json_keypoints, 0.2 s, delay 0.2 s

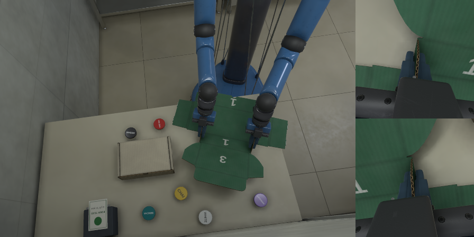R 580 -118 44, 51 0 -86, 0 -100 0, 6. L 581 112 44, 51 0 -86, -1 -100 0, 6. Base. Camera 975 -57 1159, -37 -15 -92, -24 97 -7
{"right": {"points": [518.8, -118.4, 147.2, 580.0, -105.0, 44.0, 579.9, -131.4, 43.8]}, "left": {"points": [520.2, 112.4, 147.3, 581.1, 98.7, 43.9, 581.3, 125.1, 43.9]}, "base": [0.0, 0.0, 0.000]}

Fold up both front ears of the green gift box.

{"right": {"points": [531.8, -119.3, 154.1, 570.3, -88.7, 40.5, 570.1, -149.0, 40.2]}, "left": {"points": [532.9, 114.2, 153.5, 571.8, 82.9, 40.3, 572.0, 143.2, 39.7]}, "base": [0.3, 0.0, 0.000]}
